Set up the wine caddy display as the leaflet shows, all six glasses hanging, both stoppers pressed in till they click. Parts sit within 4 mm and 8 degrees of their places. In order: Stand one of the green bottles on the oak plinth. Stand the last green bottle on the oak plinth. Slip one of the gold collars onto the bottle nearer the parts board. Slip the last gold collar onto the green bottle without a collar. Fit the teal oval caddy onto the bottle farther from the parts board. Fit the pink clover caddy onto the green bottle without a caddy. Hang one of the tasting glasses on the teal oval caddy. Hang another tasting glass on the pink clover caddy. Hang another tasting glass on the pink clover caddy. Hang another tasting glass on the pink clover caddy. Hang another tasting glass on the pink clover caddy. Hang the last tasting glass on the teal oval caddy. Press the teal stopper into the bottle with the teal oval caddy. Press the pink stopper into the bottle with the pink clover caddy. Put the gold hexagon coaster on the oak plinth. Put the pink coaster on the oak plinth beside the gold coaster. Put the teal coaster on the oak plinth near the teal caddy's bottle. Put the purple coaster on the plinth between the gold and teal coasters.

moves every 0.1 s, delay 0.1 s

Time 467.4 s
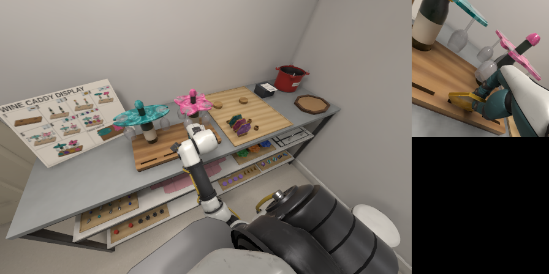C547 R488630365494596526470473592003t515536625i524553626m506555625r490543556l478541551e522634270 E465545

R497500506493501497500
R497499505493500498500
R497499505493500498500
R498500505493500498500
R498502505494500498500
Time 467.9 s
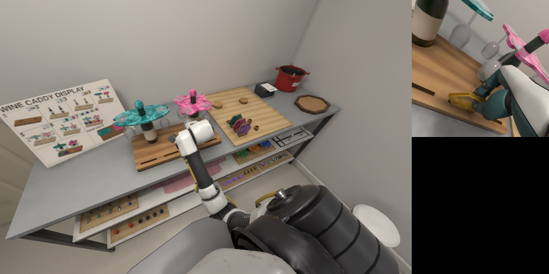C547 R487630367498599515469485594003t515536625i524553626m506555625r490543556l478541551e520632278 E465545

R498502504495500498500
R498502503496500498500
R499502503496500498500i498492497
R499502503496500499500
R499501502
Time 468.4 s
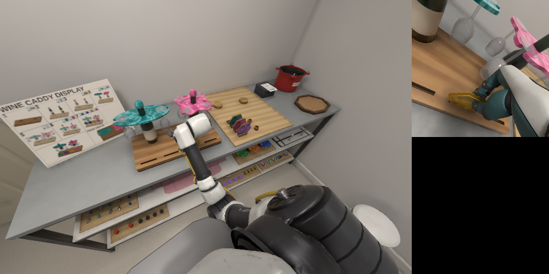C547 R486633370502600506469495595003t515536625i524553626m506555625r490543556l478541551e519629285 E465545

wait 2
Rt504517494i498494498m500496498
Rt501506498i499498499m500499499
Rt500499500i500501500m500501500
Rt501497500i500504501m500503500
Rt501496500i500506501m500506500
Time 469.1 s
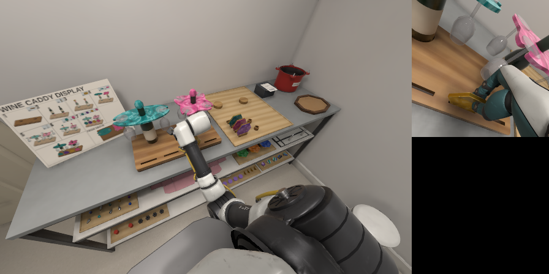C547 R486633370502600504469497595006t514534625i524552626m506556625r490543556l478541551e519629285 E465545

Rt501493499i501515499m500507500r500498504l500500503
Ri500515498r500499504l500499503
Rt500499500i500510499r500498507l501498506
Rt500502500i500501499l500499503
Rt500503500i500497500r500500504l500500502
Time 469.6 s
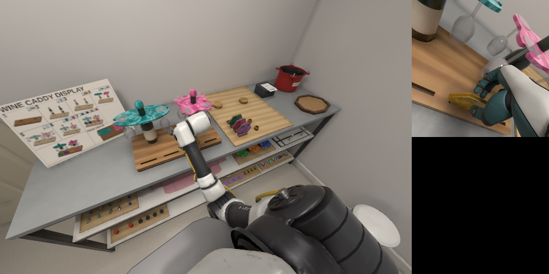C547 R486633370502600504469497595023t515527624i524566625m506563625r490541560l478540554e519629285 E465545

Rr500500502l500500502
Rr500500502
Rr500500502
Rr500500502l501500501
Rl501500501
hold
R500494498l500500501
R500486498
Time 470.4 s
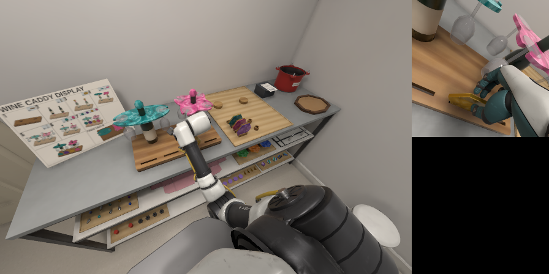C547 R486633370502600504469497595019t515530624i524563625m506563625r490541566l479540559e519629285 E465545

R501482498
R503485498
R510488496499501499500
R517488493
R526486492500501500500
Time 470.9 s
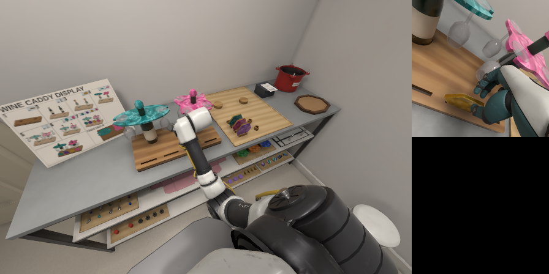C547 R488627370502600504470497595019t515530624i524563625m506563625r490541566l478540559e520628288 E465545

R534485492500502501500
R540485498
R543490507499503500500
R544494517499503500500
R543498525499503500500
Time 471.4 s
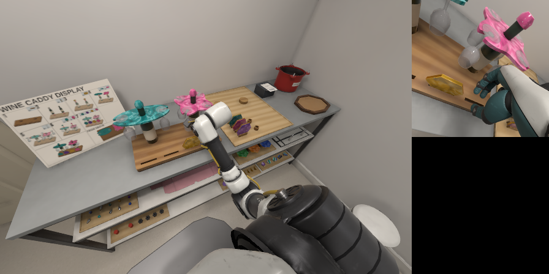C547 R505622369502600503473497596019t515530624i524563625m506563625r490541566l478540559e545626295 E465545

R543501531
R542502535499500501500
R542501537499497501500
R542499538500493501500
R542498538500490501500
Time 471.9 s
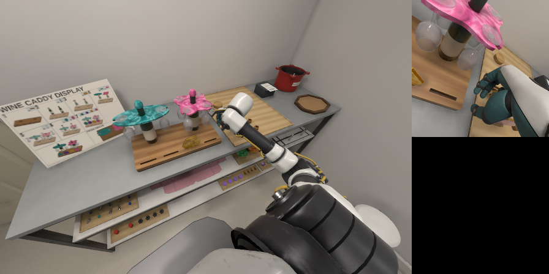C547 R529623386502600500472500596019t515530624i524563625m506563625r490541566l478540559e589594304 E465545

R542497537500489501500
R540499534500490501500
R537502529
R531505522500497500500
R525505516
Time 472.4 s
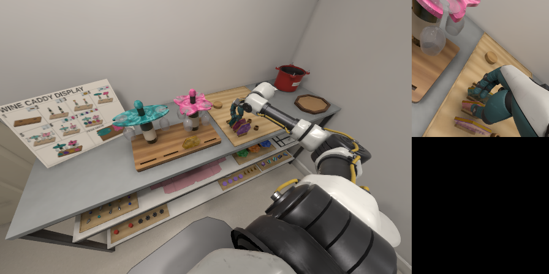C547 R547623401500600500459500591019t515530624i524563625m506563625r490541566l478540559e595580307 E465545

R518504511
R509501505
hold
hold
R499504499501501500500
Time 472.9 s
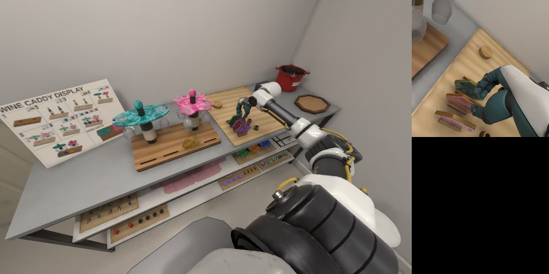C547 R555625406500600499458501591019t515530624i524563625m506563625r490541566l478540559e592582309 E465545

R500510499
R500514499501500500500
R500513499
R499511499
R499508499
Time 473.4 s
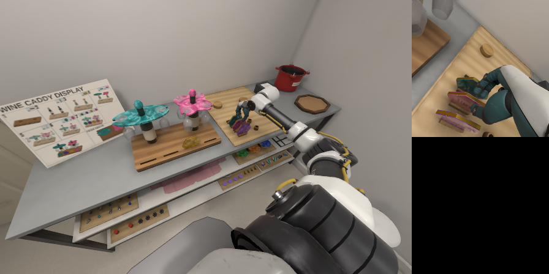C547 R555631406500600500458500591019t515530624i524563625m506563625r490541566l478540559e591587308 E465545

R499503499
hold
hold
Rt500504500i500495500m501495500
hold
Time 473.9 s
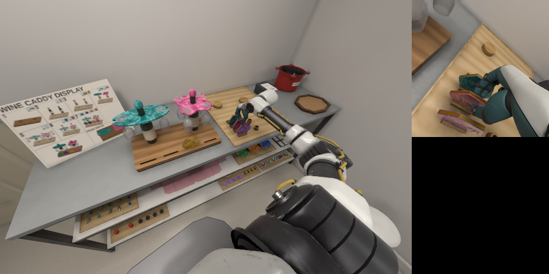C547 R555633407500600501458500591018t515530624i524563625m506563625r490541566l478540559e590588308 E465545

Rt500504500i500495500m500495500
Rt500504500i500495500m500495500
Rt500504500i500495500m500495500
Rt500504500i500495500m500495500
Rt500501500i500499500m500499500
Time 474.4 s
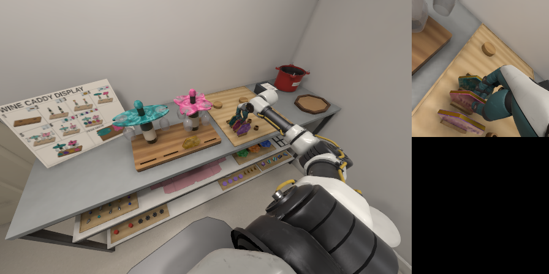C547 R555633407500600501458500591006t515535625i524556626m507556626r490541566l478540559e590588308 E465545

Rt500508497i499497498m499497498r500500499l501500499
Rt501515495i498494497m499494496r500500497l501500497
Rt502518493i498492496m499492495
Rr500500497
R500498498i499492497r500500497l501500498
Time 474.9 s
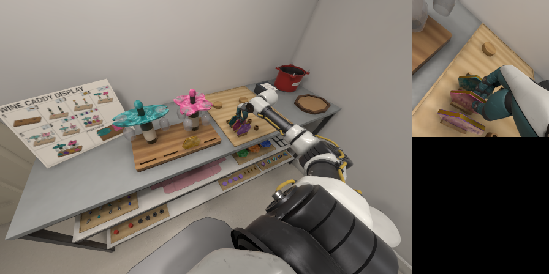C547 R555633407500600501458500591003t515537624i523555625m506555625r490541564l479540557e590588308 E465545

Rl501500498
Rr500500497l500500498
Ri498491497r500500497l500500498
hold
R499494499r500501497l500501498
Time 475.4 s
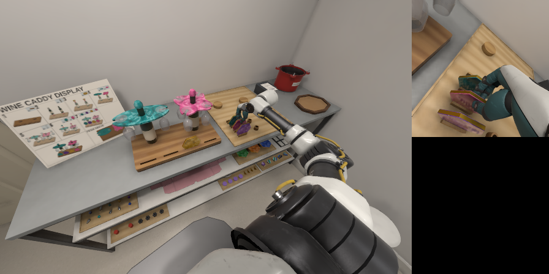C547 R555633406500600501458500591003t515537624i524555625m506555625r490540560l479540554e590588307 E465545

R499486499
R497478498500501500500
R494476496500502500500m500492497r500501498l500501499
R484477492501504501500
R471479486503506501500
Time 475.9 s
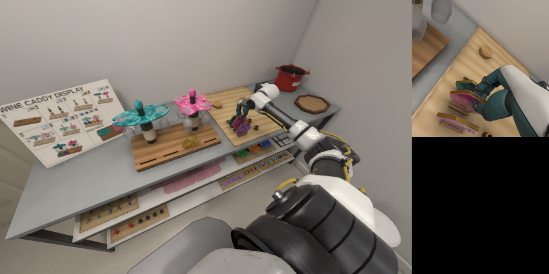C547 R553626406500600501460499592003t515537624i524555625m506555625r490542557l478541552e592584308 E465545

R459482480505508502500t501516494r500502499
R452486476508507503500
R449491471510505504500
R451497467511503504500
R454503463511501504500
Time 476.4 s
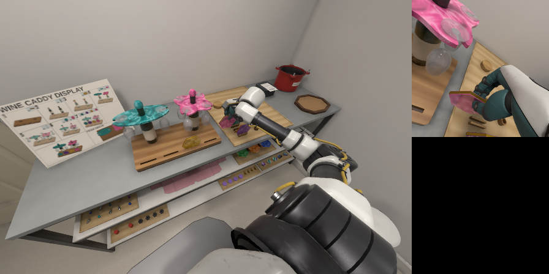C547 R530620394496599515471484594003t515537624i524555625m507555626r490543556l478541551e591593303 E465545

R459508462511499504500
R467511465510496503500
R477513471509493503500
R485511478506492502500
R490509484503492501500
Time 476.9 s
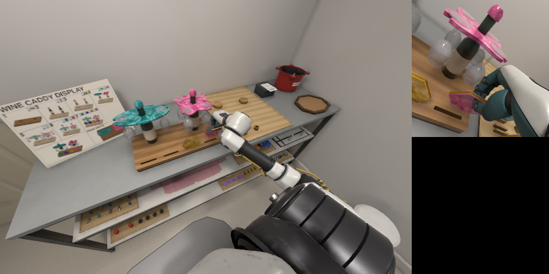C547 R515625380489595530466468588003t515537624i524555625m507555626r490543556l478541551e584611290 E465545

R493506490501494501500
R496502495
hold
R498498499500499500500
hold
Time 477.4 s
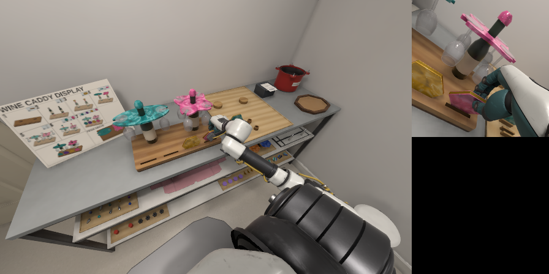C547 R513627377486594530461467586003t515537624i524555625m507555626r490543556l478541551e586610288 E465545

hold
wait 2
R499499500t502516494m499491495
R498499501
hold
hold
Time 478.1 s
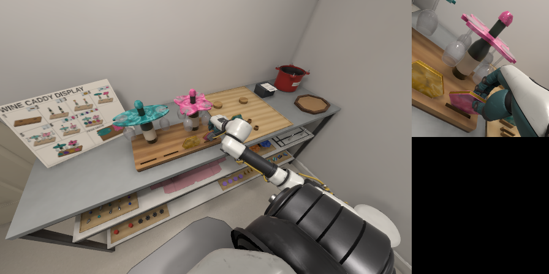C547 R513627377486594530461467586003t515537624i524555625m507555625r490543556l478541551e586611288 E465545

hold
R499499499
R499501498501501500500
R500503497502501500500
R500504496503501500500
R500503495
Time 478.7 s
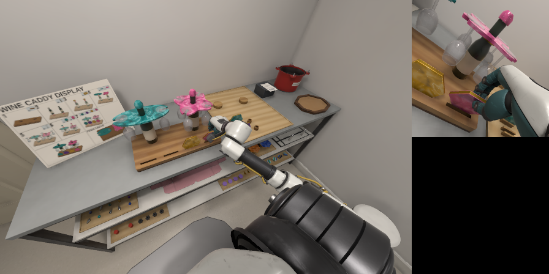C547 R513628377487594532461465586003t515537624i524555625m507555625r490543556l478541551e585612287 E465545

R501502495
R501501494
R500500497498500499500
R498499502496500498500
R497499505494500497500
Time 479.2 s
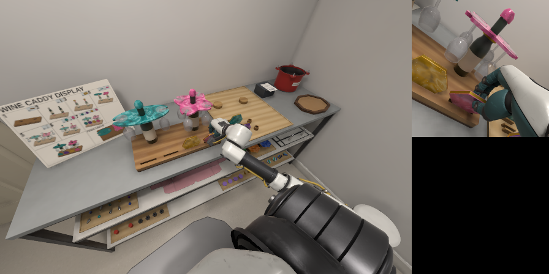C547 R514630375487594532462466586003t515537624i524554625m507555625r490543556l478541551e586612284 E465545

R496500506493501497500
R496500506493501497500
R496500506493500497500
R496500506493500496500
R496500506493500496500
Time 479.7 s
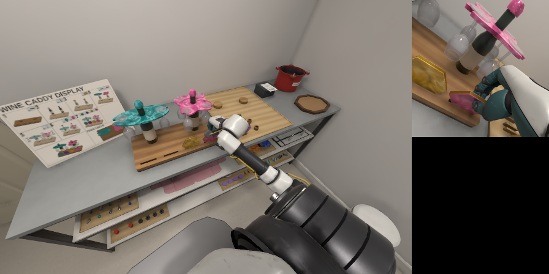C547 R513631378492598520461478589003t515537624i524554625m507555625r490543556l478541551e578616290 E465545

R496501505494500497500
R497502504495500498500
R497503503496500498500
R498502503496500498500
R498502503496500498500
